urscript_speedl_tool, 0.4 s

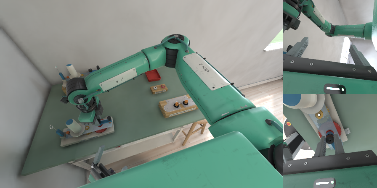R -209 467 245, -1 100 0, -1 0 100, 21. L -107 449 83, 36 -70 61, 80 -11 -59, 110. Base. Head -17 48. Camera 546, 0 74 67, 100 0 0

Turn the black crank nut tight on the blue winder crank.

speedl(in_tool([0.000, 0.000, 0.000, -0.01, -0.01, 1.85]), a=5) # right
rq_move(225) # right
speedl(in_tool([0.000, 0.000, 0.000, 0.00, 0.00, 0.00]), a=5) # left
rq_move(0) # left
set_base([0.000, 0.000, 0.000])
set_head([0.00, 0.00])
